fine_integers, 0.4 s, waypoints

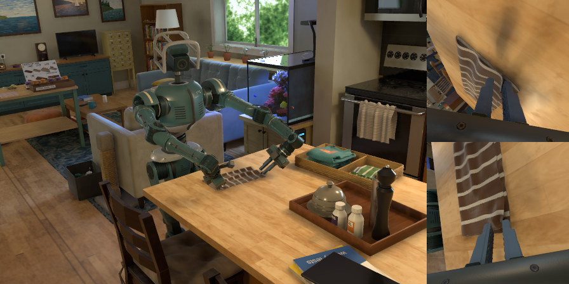R 530 -140 35, -44 50 -74, 86 -2 -52, 15. L 537 130 25, -45 -57 -69, 85 -3 -53, 15. Base. Camera 1922 -1150 843, -77 55 -33, 60 80 -5
53039,-14018,3463,-18391,-15596,200,1525,53733,13003,2493,18639,21631,-12211,1476,0,0,0

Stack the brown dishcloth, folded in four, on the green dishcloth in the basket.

53811,-16308,9621,-19655,-18248,-1287,1525,55381,15709,8955,19746,20528,-8129,1476,-9,13,0
